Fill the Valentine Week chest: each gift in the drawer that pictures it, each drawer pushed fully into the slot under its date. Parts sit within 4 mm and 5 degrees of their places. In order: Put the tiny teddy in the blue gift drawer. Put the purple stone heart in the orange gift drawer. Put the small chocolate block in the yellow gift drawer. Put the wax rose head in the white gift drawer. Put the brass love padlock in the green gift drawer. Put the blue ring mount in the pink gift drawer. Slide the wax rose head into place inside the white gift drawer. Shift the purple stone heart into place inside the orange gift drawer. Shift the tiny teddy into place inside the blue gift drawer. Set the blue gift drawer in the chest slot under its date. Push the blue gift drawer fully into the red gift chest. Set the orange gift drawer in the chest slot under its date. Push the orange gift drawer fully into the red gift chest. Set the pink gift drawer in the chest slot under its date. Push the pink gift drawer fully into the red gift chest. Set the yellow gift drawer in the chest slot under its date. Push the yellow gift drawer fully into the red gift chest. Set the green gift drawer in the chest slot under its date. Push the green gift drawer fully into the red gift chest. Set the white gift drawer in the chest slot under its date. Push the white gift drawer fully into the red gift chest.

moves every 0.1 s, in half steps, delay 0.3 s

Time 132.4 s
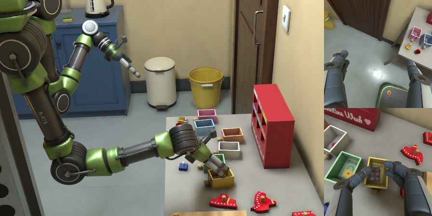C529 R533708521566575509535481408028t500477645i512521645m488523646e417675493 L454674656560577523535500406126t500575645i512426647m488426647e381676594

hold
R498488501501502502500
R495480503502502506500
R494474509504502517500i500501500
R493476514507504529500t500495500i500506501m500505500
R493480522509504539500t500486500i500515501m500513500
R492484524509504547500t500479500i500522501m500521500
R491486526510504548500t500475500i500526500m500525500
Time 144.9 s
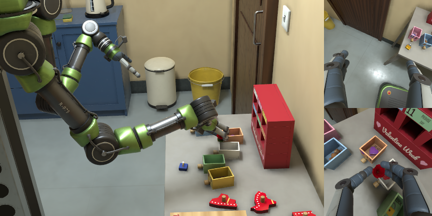C529 R541705563554575537573480435019t500480645i512514645m488521647e442666504 L454674656560577523535500406126t500575645i512426647m488426647e381676594

hold
hold
hold
R500506500
R501512502
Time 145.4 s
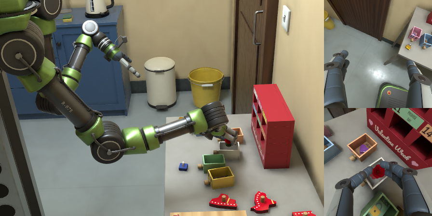C529 R545706559553575539575480437019t500480645i512513645m488520647e445665504 L454674656560577523535500406126t500575645i512426647m488426647e381676594

R501518502
R501518502499498498500t500504499m500492498
R498514501t500501500m500497499
Rt500499500i500501500m500501500
Rt500498500i500502500m500502500
Rt500497500i500504500m500503500
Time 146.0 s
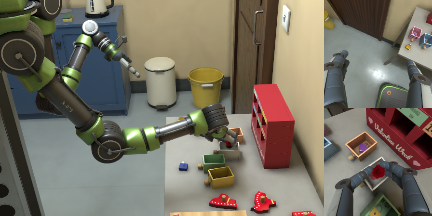C529 R545708559553575539575479437019t500480645i512513645m488521647e445665504 L454674656560577523535500406126t500575645i512426647m488426647e381676594

Rm500503500
R499498498i500505501m500502500
Rt500499500i500506501
Rt500499500i500506501
Rm500499499
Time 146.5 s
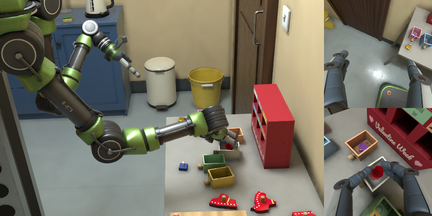C529 R545709559553575539575479437026t500477645i512517645m488524647e445665504 L454674656560577523535500406126t500575645i512426647m488426647e381676594

Ri500503501
hold
Rt500499500
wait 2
R497488502500502500500
R491478511502506499500
R476476533503514501500
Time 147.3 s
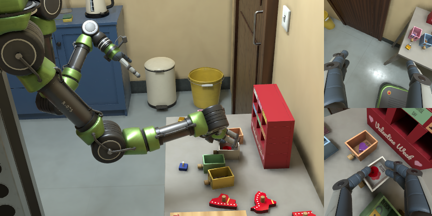C529 R545709559553575539575479437031t500475645i512524647m488523646e445665504 L454674656560577523535500406126t500575645i512426647m488426647e381676594

R461480557503524501500t500496500i500505500m500505500
R444488583501534502500
R433492598500542500500
R427494606502546499500
R426496609502548499500
